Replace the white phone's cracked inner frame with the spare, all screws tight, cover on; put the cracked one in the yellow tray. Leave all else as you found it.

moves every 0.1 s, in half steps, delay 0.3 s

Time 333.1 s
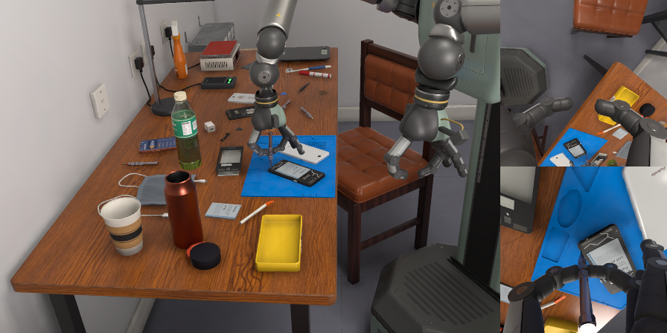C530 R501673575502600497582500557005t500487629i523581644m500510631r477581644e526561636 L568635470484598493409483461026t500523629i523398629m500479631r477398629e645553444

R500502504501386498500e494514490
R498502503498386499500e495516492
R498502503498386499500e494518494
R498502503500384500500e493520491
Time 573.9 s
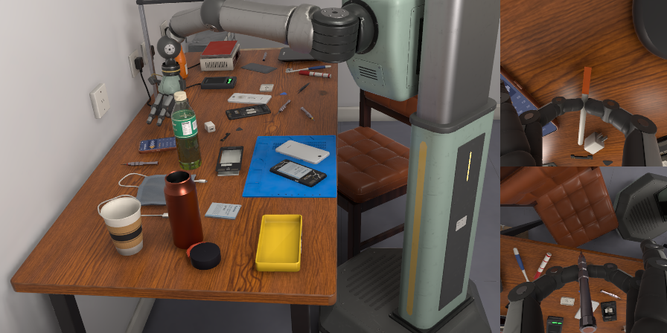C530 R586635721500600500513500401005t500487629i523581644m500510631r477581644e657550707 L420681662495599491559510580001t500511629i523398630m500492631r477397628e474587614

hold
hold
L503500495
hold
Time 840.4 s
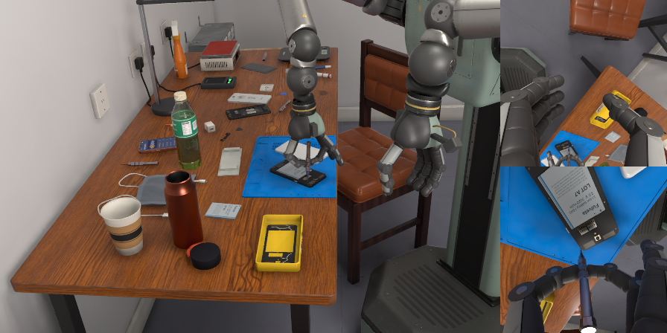C530 R525672553506600492578500562005t500487629i523581644m500510631r477581644e516560622 L563635464484598493411483459053t500536645i523466646m500466646r477466646e641552442

R499498502500388500500
R496498502499388502500e502502473
R497498501499388502500
R497500501500388500500e509492466
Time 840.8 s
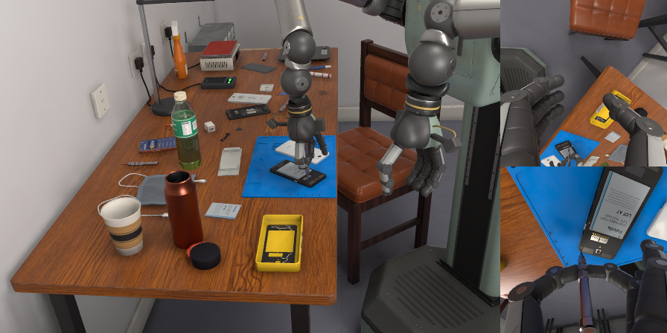C530 R524672554510600498517500599005t500487629i523581644m500510631r477581644e517559617 L563636464484598493411483458053t500536645i523466646m500466646r477466646e641552442

R497498501500388500500e508496470
R500498500500390500500
R498498499500390500500
R498498499500388500500
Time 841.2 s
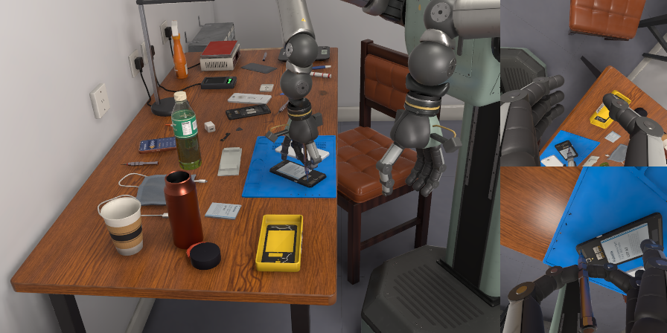C530 R523672554506600507430500571005t500487629i523581644m500510631r477581644e518558611 L563636464484598493411483458053t500536645i523466646m500466646r477466646e641552442

R501498498500398500500
R502498501500434500500
hold
hold
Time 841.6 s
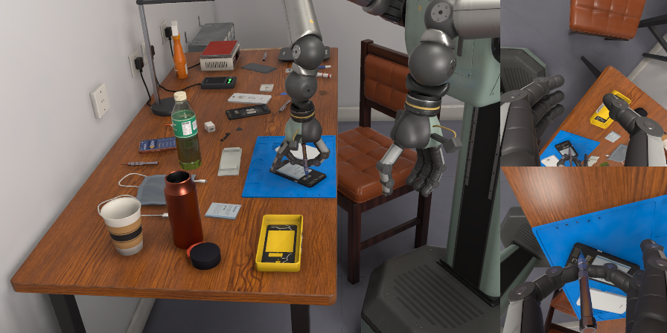C530 R523672553500600510400499507005t500487629i523581644m500510631r477581644e522553605 L563636464484598493411483458053t500536645i523466646m500466646r477466646e641552442

hold
R501508503498500499500
R502514501
R501510503
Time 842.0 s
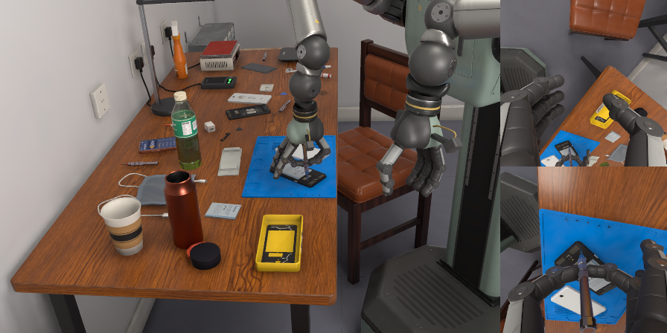C530 R523672553498600510401500488005t500487629i523581644m500510631r477581644e523552604 L563636464484598493411483459053t500536645i523466646m500466646r477466646e641552442

R501502503500508500500
R502502504500550500500
R501502505500594500500
R502502508500616500500
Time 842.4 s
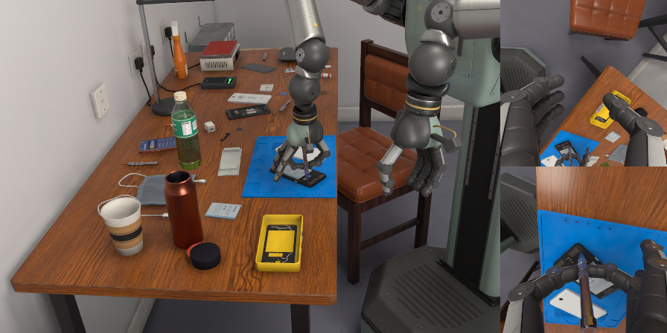C530 R523674553499600509401500490005t500487629i523581644m500510631r477581644e522553604 L563636464484598493411483459053t500536645i523466646m500466646r477466646e641552442

R503502507500618500500e480532530
R504502505500620500500
R506502506500620500500
R506502506500618500500
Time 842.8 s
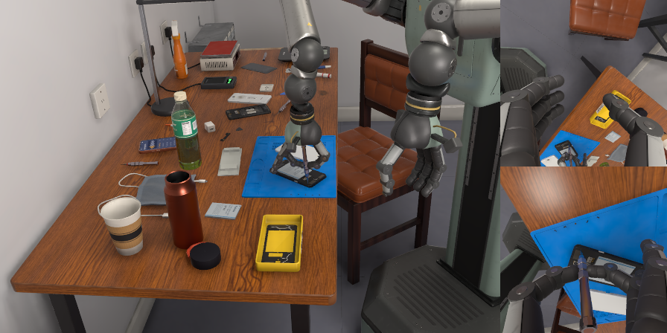C530 R523674553505600507416500554005t500487629i523581644m500510631r477581644e518559611 L563636464484598493411483459053t500536645i523466646m500466646r477466646e641552442

R505502503500620500500e486532536
R506502501501622498500
R506502501501620498500
R506502501500618500500e493530524
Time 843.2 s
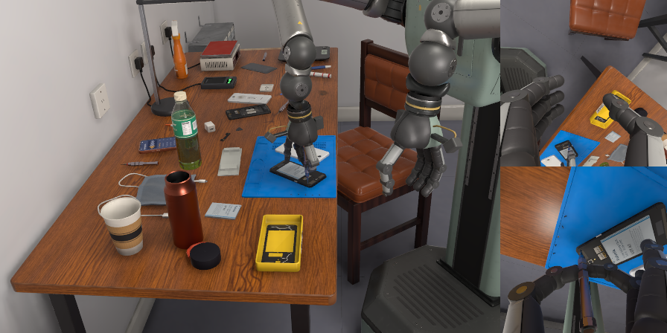C530 R524674554509600500489501599005t500487629i523581644m500510631r477581644e514566620 L563636464484598493411483459053t500536645i523466646m500466646r477466646e641552442

R507502500500618500500
R505502499500620500500
R504502498500620500500e496520502
R504502498500620500500
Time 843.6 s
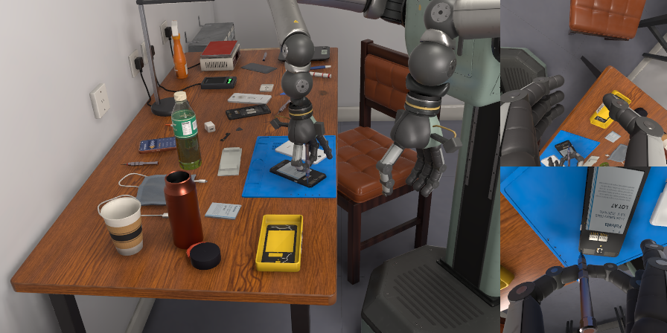C530 R525674553506600492578501563005t500487629i523581644m500510631r477581644e513572626 L563636465484598493411483458053t500536645i523466646m500466646r477466646e641552442

R504502498500618500500
R501502498500620500500e498512485
R499502497500620500500
R498502499500620500500e499510474
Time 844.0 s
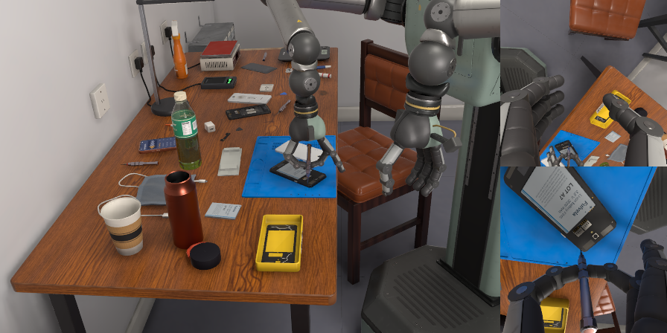C530 R525674552498600490600501490005t500487629i523581644m500510631r477581644e512576626 L563635465484598493411483459053t500536645i523466646m500466646r477466646e641552442

R498502499500620500500e504488465
R499502502500620500500e509466461
R497502501500620500500e511462462
R496502502500620500500e509480466
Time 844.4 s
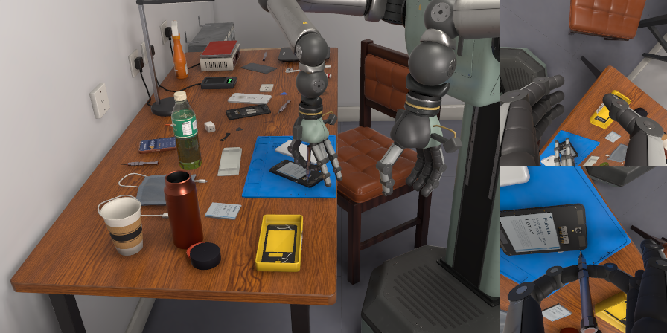C530 R524674552491599495545500411005t500487629i523581644m500510631r477581644e512576620 L563636465484598493411483459053t500536645i523466646m500466646r477466646e641552442

R498502503500618500500e506486474
R498502503500618500500e505490480
R500502504500612500500
R500502504500570500500
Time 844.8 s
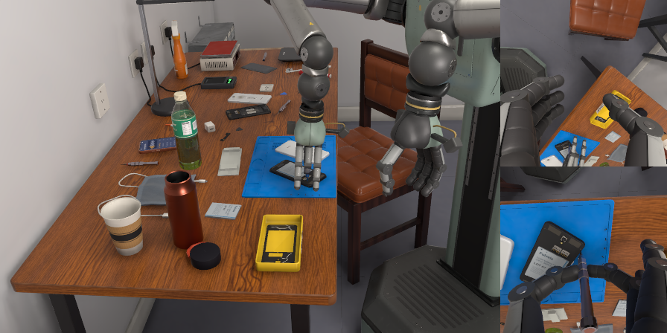C530 R523674552491600503469500405005t500487629i523581644m500510631r477581644e514570613 L563636464484598493411483459053t500536645i523466646m500466646r477466646e641552442

R501502503500524500500
hold
hold
R501494503
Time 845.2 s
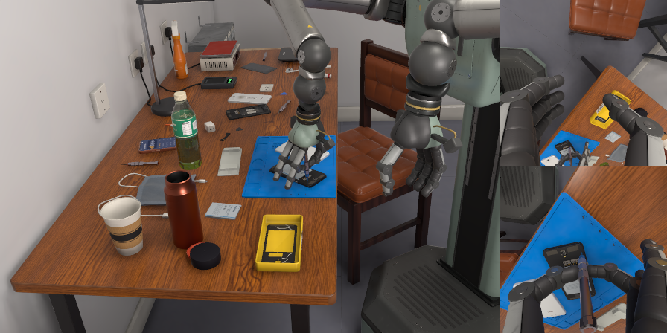C530 R523674552494600508419500442005t500487629i523581644m500510631r477581644e514571612 L563636464484598493411483459053t500536645i523466646m500466646r477466646e641552442

R501486503498492499500
R502488501498452499500e504478505
R504494500500406500500
R507496500500384500500
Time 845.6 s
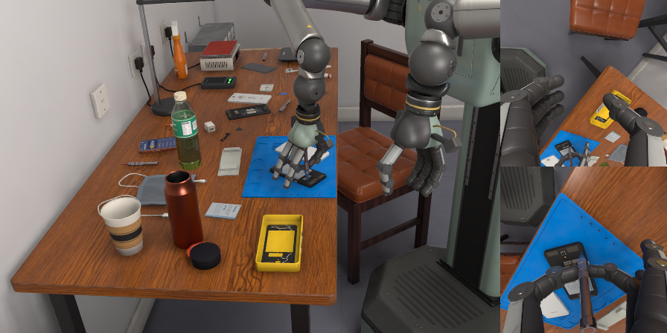C530 R523673552494600508419500442005t500487629i523581644m500510631r477581644e514570612 L563636464484598493411483459053t500536645i523466646m500466646r477466646e641552442

R506498501500384500500e502480515
R503500502500382500500
R503500502500380500500e501482522
R504498505498382499500
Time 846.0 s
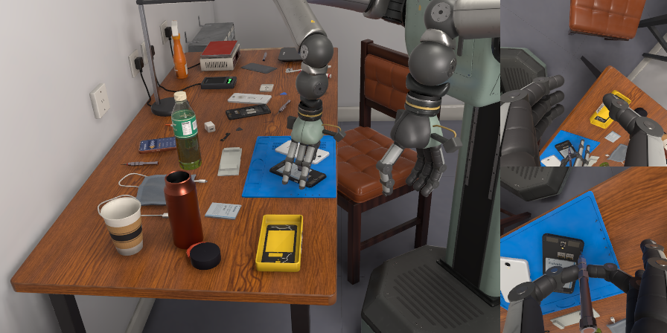C530 R524672552491600501484500401005t500487629i523581644m500510631r477581644e515565614 L563636464484598493411483458053t500536645i523466646m500466646r477466646e641552442

R504498505498382499500e502484524
R504500505500382500500
R502498504500382500500
R503498507498382499500e506488510
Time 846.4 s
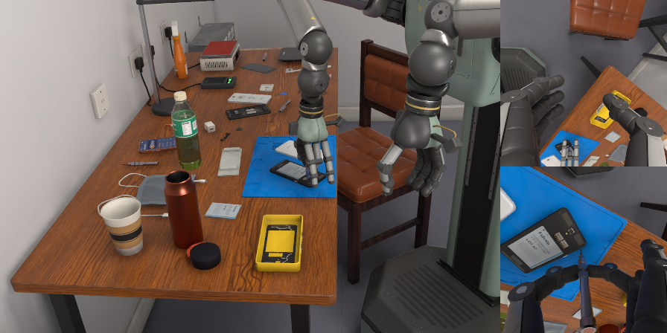C530 R524672552492600494559500419005t500487629i523581644m500510631r477581644e516562618 L563636464484598493411483459053t500536645i523466646m500466646r477466646e641552442

R501498505498380499500
R500498507497382501500
R499498506499380502500e510480487
R499498506500382500500
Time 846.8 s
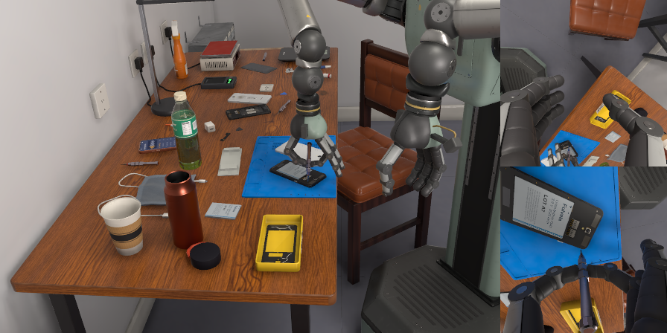C530 R525672553501600490600500505005t500487629i523581644m500510631r477581644e517558621 L563636464484598493411483458053t500536645i523466646m500466646r477466646e641552442

R498498503500382500500
R498498503500382500500
R498498503500384500500e498510480
R496498502500384500500e486532492
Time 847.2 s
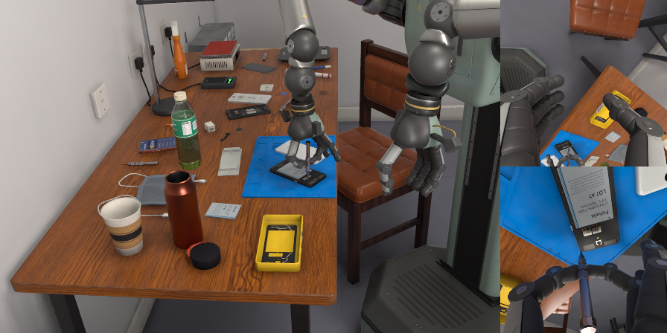C530 R524672553508600494559500581005t500487629i523581644m500510631r477581644e519554618 L563636464484598493411483459053t500536645i523466646m500466646r477466646e641552442

R496500502498382499500e487534490
R497500501498382499500e497514477
R498498499499382502500e503504472
R500498500499382502500
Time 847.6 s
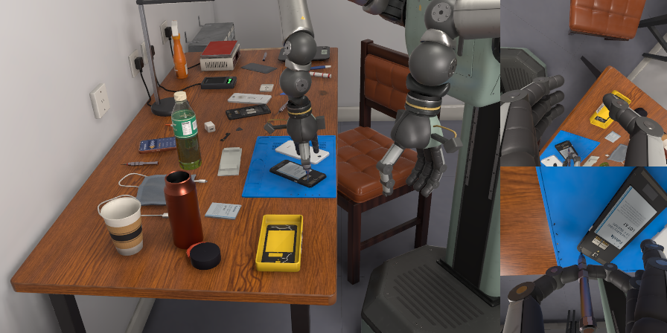C530 R524672554509600501486500599005t500487629i523581644m500510631r477581644e518558615 L563636464484598493411483459053t500536645i523466646m500466646r477466646e641552442

R500500500500382500500e507498472
R498498499500382500500
R499498497500386500500
R500498500500426500500
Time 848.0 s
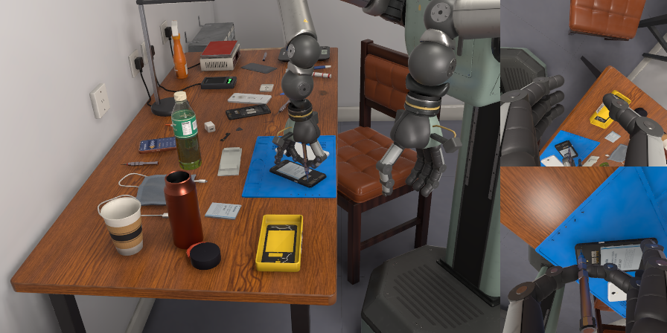C530 R523672553504600508409500542005t500487629i523581644m500510631r477581644e519557609 L563636464484598493411483458053t500536645i523466646m500466646r477466646e641552442

R502498501500472500500
hold
hold
R501508503
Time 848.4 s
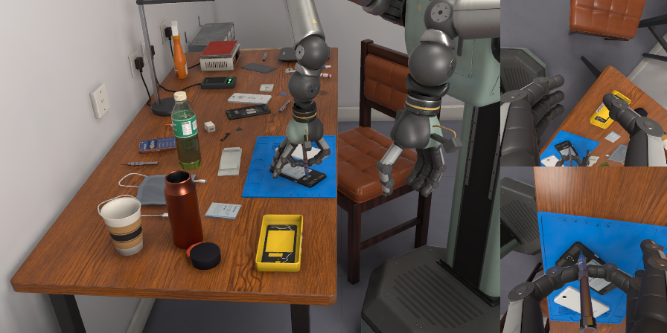C530 R523672553499600510401500488005t500487629i523581644m500510631r477581644e521554605 L563636464484598493411483458053t500536645i523466646m500466646r477466646e641552442

R503516502
R502512501
R501502503500508500500
R501502505500548500500
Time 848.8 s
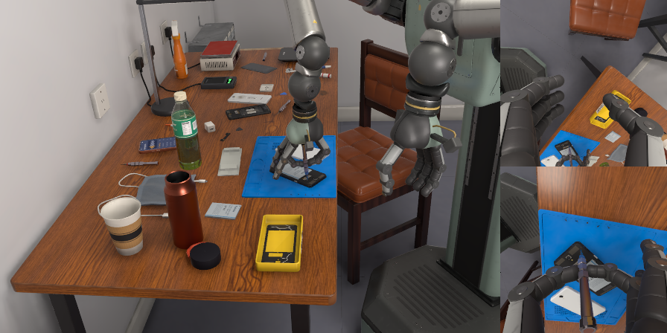C530 R523673553499600509401500488005t500487629i523581644m500510631r477581644e521555605 L563636464484598493411483459053t500536645i523466646m500466646r477466646e641552442

R501502505498594499500
R501502505498614499500
R503502507500620500500
R505502508500622500500
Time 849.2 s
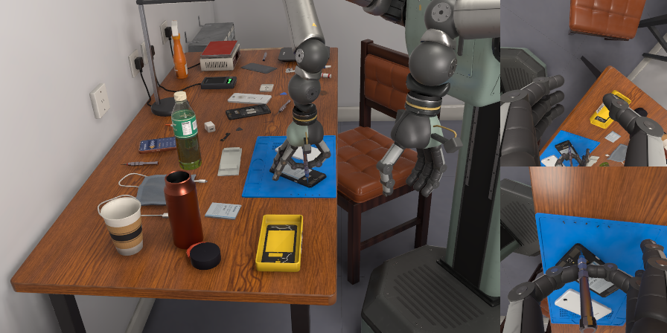C530 R523674553501600509401500512005t500487629i523581644m500510631r477581644e519558608 L563636464484598493411483458053t500536645i523466646m500466646r477466646e641552442

R506502506500622500500e484534535
R507502504500620500500e487530534
R505502503500620500500e487532537
R505502503500620500500
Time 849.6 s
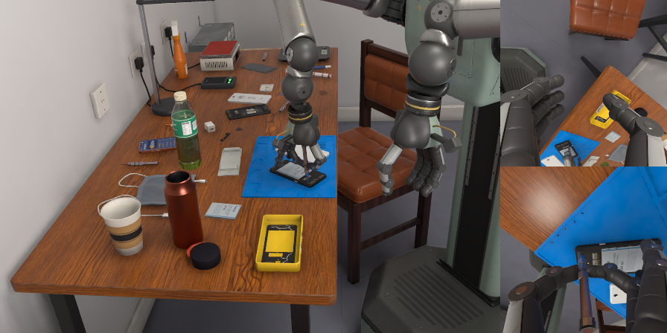C530 R523674554508600504447500585005t500487629i523581644m500510631r477581644e515565616 L563636464484598493411483458053t500536645i523466646m500466646r477466646e641552442

R506502501501620498500
R506502501501620498500e493526524
R505502499500618500500
R505502499500620500500
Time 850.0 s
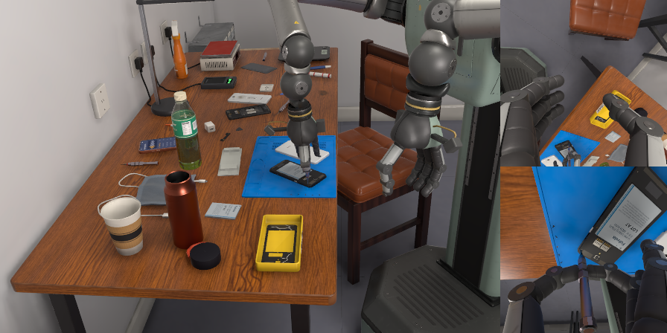C530 R524674553508600496533501595005t500487629i523581644m500510631r477581644e513572624 L563636465484598493411483458053t500536645i523466646m500466646r477466646e641552442

R504502500500620500500
R503504499500622500500e498520496
R501502498500620500500
R501502498500618500500e499512483
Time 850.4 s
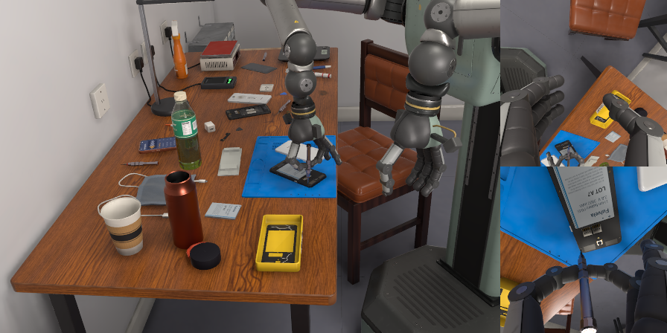C530 R525674553503600491594500535005t500487629i523581644m500510631r477581644e512577627 L563636465484598493411483459053t500536645i523466646m500466646r477466646e641552442

R499504497501620498500
R498502499500618500500e502496469
R498502499500616500500e507472460
R497502501500616500500e510462459
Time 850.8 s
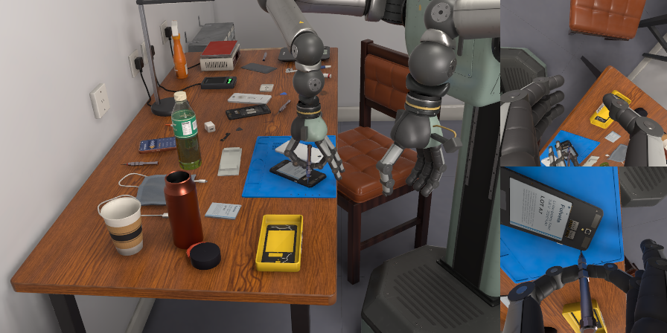C530 R524674552495599491586500449005t500487629i523581644m500510631r477581644e511579624 L563636465484598493411483458053t500536645i523466646m500466646r477466646e641552442

R496502502500620500500e510468464
R498502503500620500500e509474468
R498502503500618500500e507486472
R497502505500620500500
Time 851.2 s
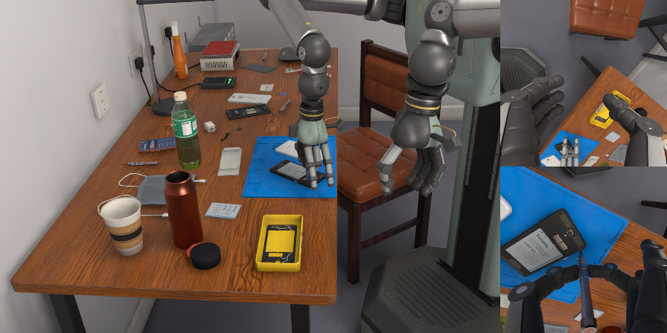C530 R524674551490600498516500401005t500487629i523581644m500510631r477581644e513572616 L563636464484598493411483459053t500536645i523466646m500466646r477466646e641552442

R499502506500614500500e502500485
R500502504500574500500e505486487
R501502503500530500500
hold
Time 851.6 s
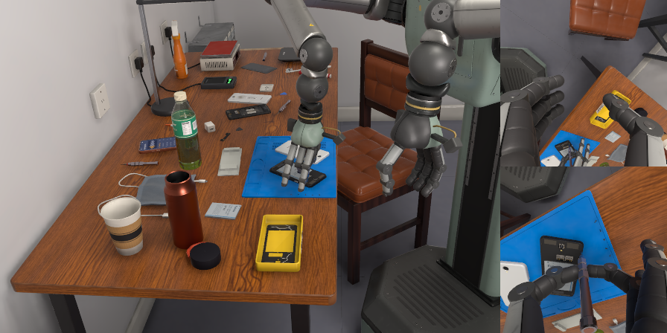C530 R523674552493600506433500425005t500487629i523581644m500510631r477581644e514570612 L563636464484598493411483458053t500536645i523466646m500466646r477466646e641552442

hold
R501494503
R501486503500492500500
R502488501500450500500
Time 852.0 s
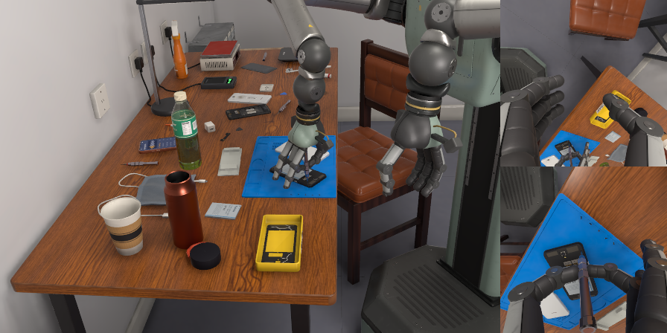C530 R523674552494600508418500443005t500487629i523581644m500510631r477581644e515569611 L563636464484598493411483459053t500536645i523466646m500466646r477466646e641552442

R504494500498406499500e505482503
R504498500498384499500
R503498502500382500500e505478512
R505498503500380500500
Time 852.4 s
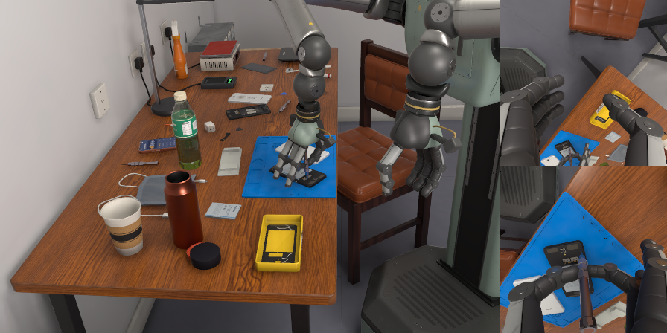C530 R523672552493600506436500424005t500487629i523581644m500510631r477581644e515566612 L563636464484598493411483459053t500536645i523466646m500466646r477466646e641552442

R505498503500382500500e503480518
R505498503498380499500
R504498505498382499500e503484523
R503500507500384500500
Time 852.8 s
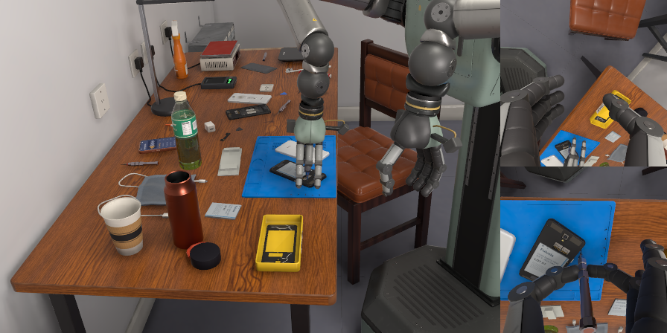C530 R524672552491600497530500404005t500487629i523581644m500510631r477581644e516562615 L563636464484598493411483458053t500536645i523466646m500466646r477466646e641552442

R502498504499382502500
R503498507498380499500e506486510
R501498505500380500500
R500498504500380500500
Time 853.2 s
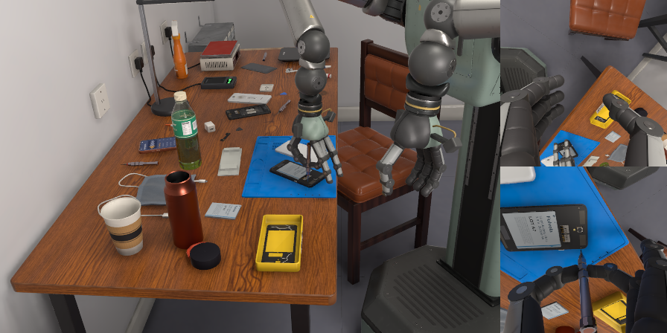C530 R524672552495600492588500452005t500487629i523581644m500510631r477581644e517559619 L563636465484598493411483459053t500536645i523466646m500466646r477466646e641552442

R500498504500382500500e510482487
R499498506498382499500
R499498506498380499500
R498498503499384502500e501504479
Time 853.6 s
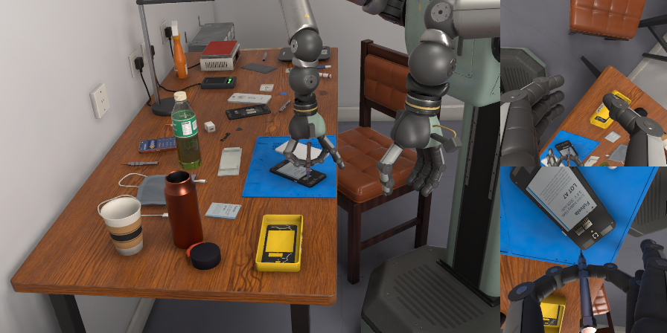C530 R525672553505600492588500548005t500487629i523581644m500510631r477581644e519554619 L563636465484598493411483458053t500536645i523466646m500466646r477466646e641552442

R498500503499386502500e490524489
R498500503500384500500e488528488
R496500502500382500500e490528485
R498498499500380500500e497516477
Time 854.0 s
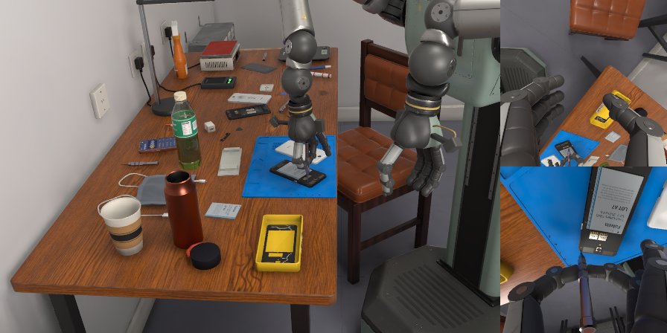C530 R524672553509600497529500596005t500487629i523581644m500510631r477581644e519554616 L563635464484598493411483459053t500536645i523466646m500466646r477466646e641552442

R498498499500380500500e501508475
R498498499500380500500
R498500499500382500500
R498498499500382500500
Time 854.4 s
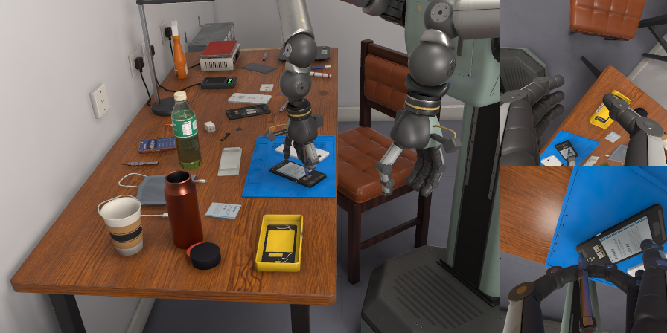C530 R523672554508600505444500583005t500487629i523581644m500510631r477581644e518558612 L563636465484598493411483459053t500536645i523466646m500466646r477466646e641552442

R501498498498386499500
R500498500498426499500
R501498503500472500500
hold
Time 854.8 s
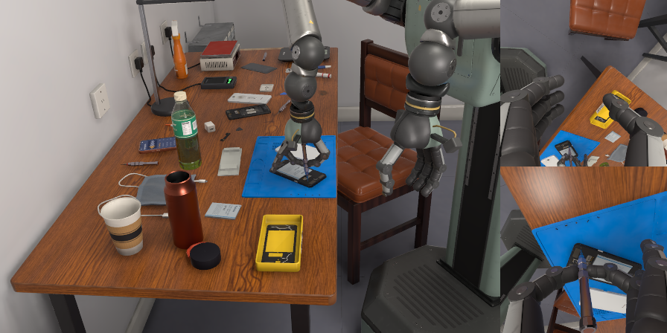C530 R523672553500600509400500499005t500487629i523581644m500510631r477581644e522553605 L563636464484598493411483458053t500536645i523466646m500466646r477466646e641552442

hold
R502508501
R502516501
hold
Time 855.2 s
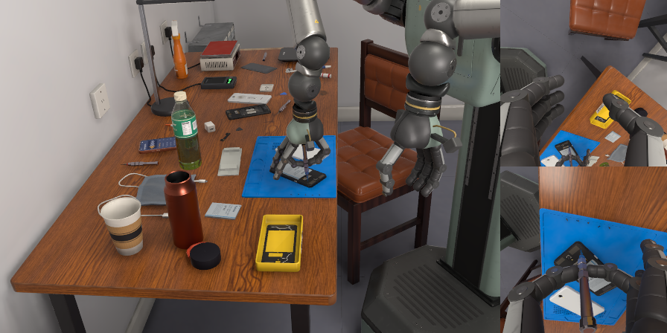C530 R523672553499600509401500486005t500487629i523581644m500510631r477581644e523552604 L563636464484598493411483459053t500536645i523466646m500466646r477466646e641552442

R501502503500508500500
R501502505500550500500
R503502507500594500500
R502502508500616500500
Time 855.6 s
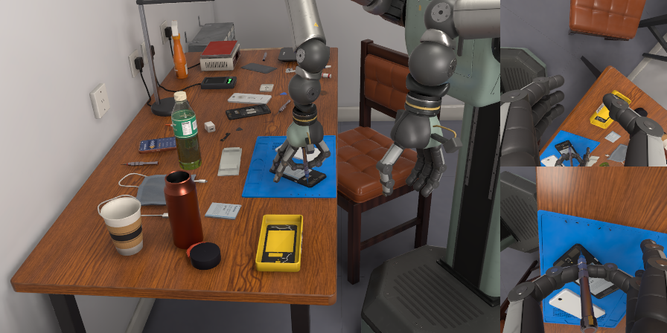C530 R523674552499600509401500488005t500487629i523581644m500510631r477581644e522553603 L563636464484598493411483458053t500536645i523466646m500466646r477466646e641552442

R503502507500618500500
R503502507500620500500
R506502506500620500500
R506502506500622500500e484532539
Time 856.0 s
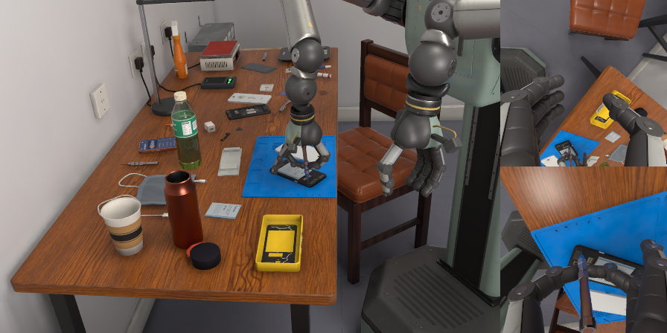C530 R523674553506600507421500561005t500487629i523581644m500510631r477581644e518560610 L563636464484598493411483459053t500536645i523466646m500466646r477466646e641552442

R507502504500622500500e487532534
R507502504500620500500e487532537
R506504501500622500500e490530533
R504502500500622500500
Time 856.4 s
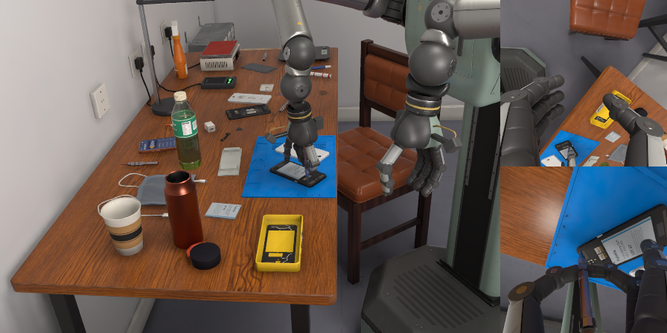C530 R524674553509600501487501599005t500487629i523581644m500510631r477581644e514566619 L563635464484598493411483459053t500536645i523466646m500466646r477466646e641552442

R504502500501620498500
R504504500501622498500
R505504499500620500500e496520502
R503504499500620500500
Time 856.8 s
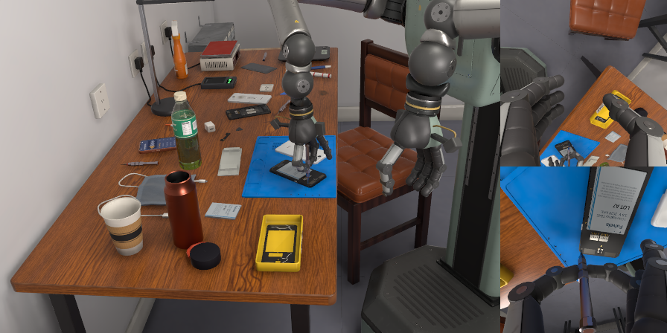C530 R525674553506600493569501572005t500487629i523581644m500510631r477581644e513572626 L563636465484598493411483459053t500536645i523466646m500466646r477466646e641552442

R501502498500618500500
R500502500501620498500e499516483
R500504500501620498500
R500502500500622500500e500510472
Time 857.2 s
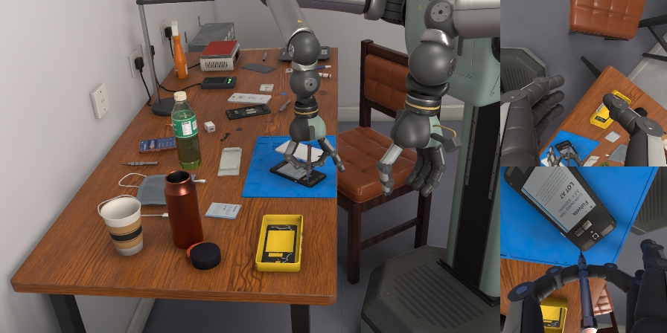C530 R525674552499599490600501492005t500487629i523581644m500510631r477581644e512576626 L563635465484598493411483458053t500536645i523466646m500466646r477466646e641552442

R498502499500622500500e504488465
R497504501500620500500e509468457
R497502501500620500500e513462454
R498502503500620500500e510480464
